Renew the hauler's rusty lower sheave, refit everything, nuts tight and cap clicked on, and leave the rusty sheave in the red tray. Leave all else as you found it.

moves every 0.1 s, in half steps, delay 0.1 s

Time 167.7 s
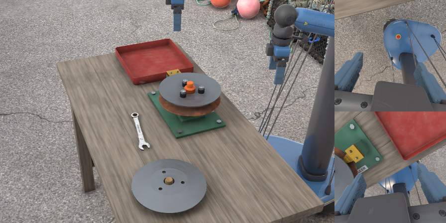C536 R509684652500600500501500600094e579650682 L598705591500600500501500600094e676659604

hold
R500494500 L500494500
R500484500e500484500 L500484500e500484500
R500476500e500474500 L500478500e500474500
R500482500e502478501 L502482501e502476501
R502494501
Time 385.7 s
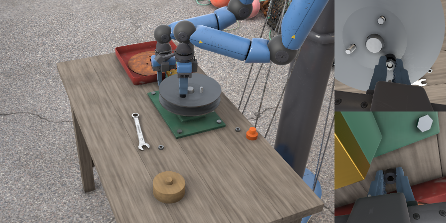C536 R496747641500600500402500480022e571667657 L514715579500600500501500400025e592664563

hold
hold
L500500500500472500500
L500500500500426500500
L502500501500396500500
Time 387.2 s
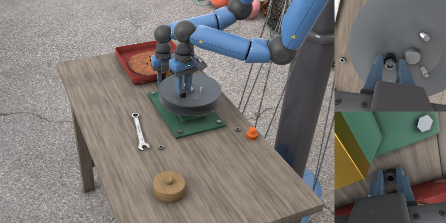C536 R496747641500600500402500480022e571667657 L514715579500600500573500569027e592664563

L500500500500386500500
L500498500500386500500
L500498500500386500500
L500500500500386500500
L500500500500386500500
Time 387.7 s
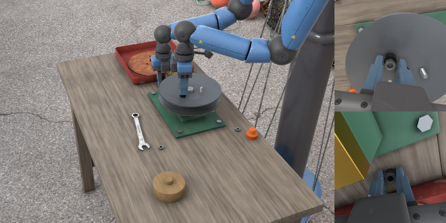C536 R496747641500600500402500480022e571667657 L514715579500600500473500596027e592664563

L502500501500386500500
L502498501500386500500
L500498500500386500500
L500500500500386500500
L500500500500386500500
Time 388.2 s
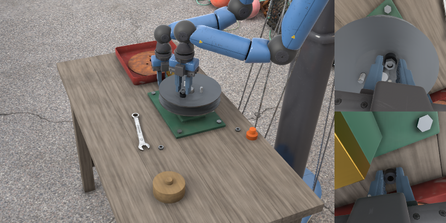C536 R496747641500600500402500480022e571667657 L514715579500600500405500531027e592664563

L500500500500386500500
L500500500500412500473
L500500500500458500500
hold
hold
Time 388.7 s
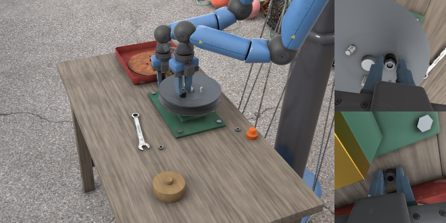C536 R496747641500600500402500480022e571667657 L514715579500600500414500449027e592664563

hold
hold
hold
hold
L500498500500548500500
L500498500500596500500
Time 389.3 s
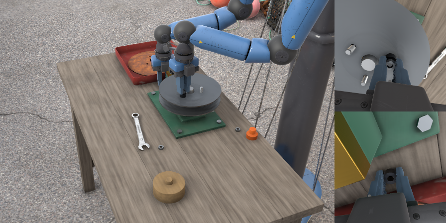C536 R496747641500600500402500480022e571667657 L514715579500600500407500463016e592664563

L500498500500612500500
L500498500502614501500
L500498500502614501500
L500498500500614500500
L500498500500614500500
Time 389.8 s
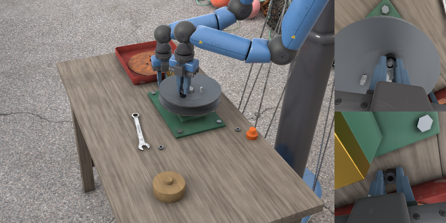C536 R496747641500600500402500480022e571667657 L515715579500600500424500565016e592664563

L500498500500614500500
L500498500500614500500
L500498500500614500500
L500498500502614501500
L500498500502614501500
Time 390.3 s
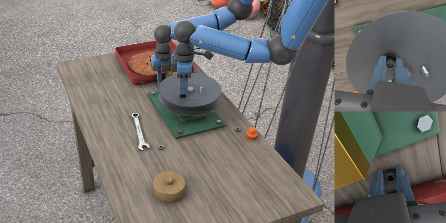C536 R496747641500600500402500480022e571667657 L515715579500600500522500597016e592664563

L500498500500614500500
L500498500500614500500
L500498500500614500500
L500498500500614500500
L500498500500614500500
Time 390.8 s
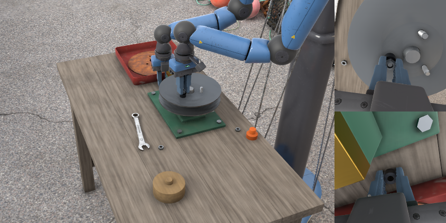C536 R496747641500600500402500480022e571667657 L514715579500600500597500525016e592664563

L500498500502614501500
L500498500502614501500
L500498500500614500500
L500498500500614500500
L500498500502614501500
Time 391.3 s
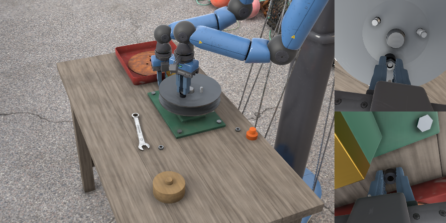C536 R496747641500600500402500480022e571667657 L514715579500600500567500426016e592664563

L500498500502614501500
L500498500500606500511
L500498500500566500500
L500498500502524501500
hold
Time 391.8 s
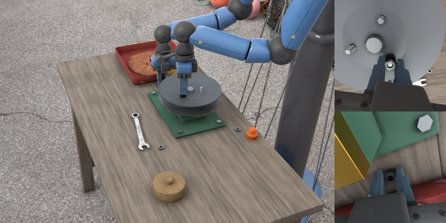C536 R496747641500600500402500480022e571667657 L514715579500600500500500400027e592664563

L502500501500490500500
L502500501500450500500
R500500500 L500500500500408500500
L501500498500390500500
L501500498500388500500
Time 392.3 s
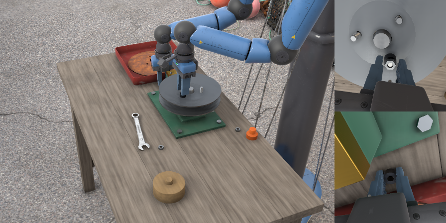C536 R496747641500600500402500480022e571667657 L514715579500600500555500417027e592664563

L500500500500386500500
L500500500498386499500
L502500501498386499500
L502500501500386500500
L500500500500386500500
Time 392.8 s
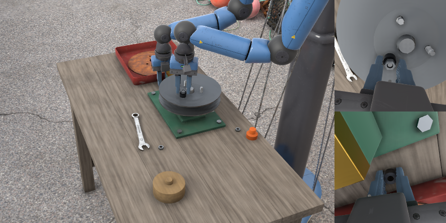C536 R496747641500600500402500480022e571667657 L515715579500600499599500510027e593664563

L500498500500386500500
L500498500500386500500
L500500500500386500500
L500500500500386500500
L500500500500386500500
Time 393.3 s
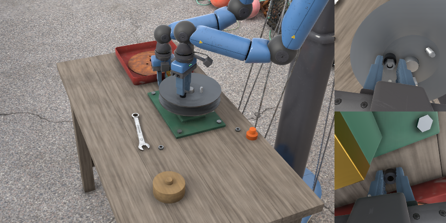C536 R496747641500600500402500480022e571667657 L514715579500600499537500593027e592664563

L500498500500386500500
L500498500500384500500
L500500500500386500500
L500500500500386500500
L500500500500386500500
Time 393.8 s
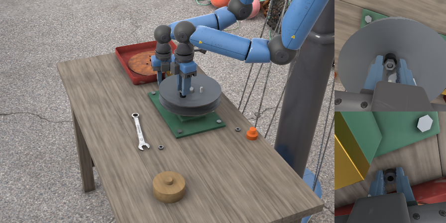C536 R496747641500600500402500480022e571667657 L514715579500600500434501576027e592664563

L500500500500386500500
L500498500500386500500
L500498500500386500500
L500500500500386500500
L502500501500394500473
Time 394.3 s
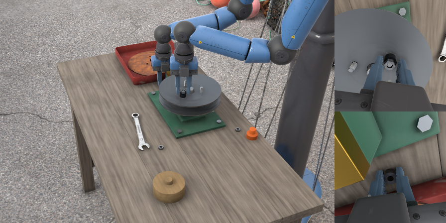C536 R496747641500600500402500480022e571667657 L514715579500600500403500477027e592664563

L502500501500434500500
hold
hold
hold
hold
L500500500500508500500
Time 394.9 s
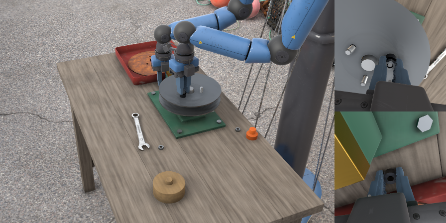C536 R496747641500600500402500480022e571667657 L514715579500600500414500450016e592664563

L500500500500548500500
L500500500499592502500
L500500500499610502500
L500500500500612500500
L500500500500614500500
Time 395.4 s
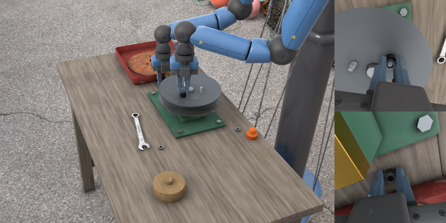C536 R496747641500600500402500480022e571667657 L514715579500600500401500516016e592664563

L500500500500614500500
L500500500500614500500
L500500500500614500500
L500500500500614500500
L500500500500614500500
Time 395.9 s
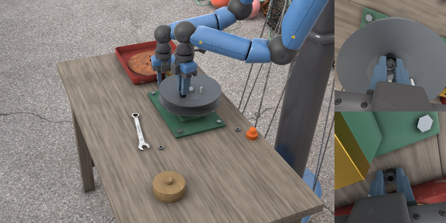C536 R496747641500600500402500480022e571667657 L514715579500600500468500595016e592664563

L500500500500614500500
L500500500500614500500
L500500500500614500500
L500500500500614500500
L500500500500614500500
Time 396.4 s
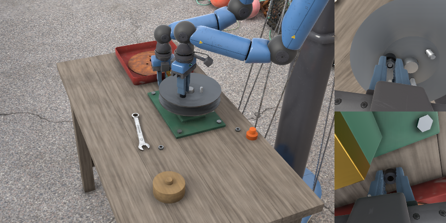C536 R496747641500600500402500480022e571667657 L514715579500600500561500579016e592664563

L500500500500614500500
L500500500500614500500
L500500500500614500500
L500500500500614500500
L500500500500614500500
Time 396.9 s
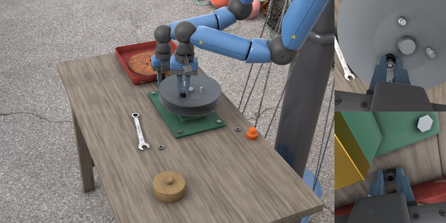C536 R496747641500600500402500480022e571667657 L514715579500600500596500471016e592664563

L500500500500614500500
L500500500500614500500
L500500500500614500500
L500500500500606500511
L500500500500566500500
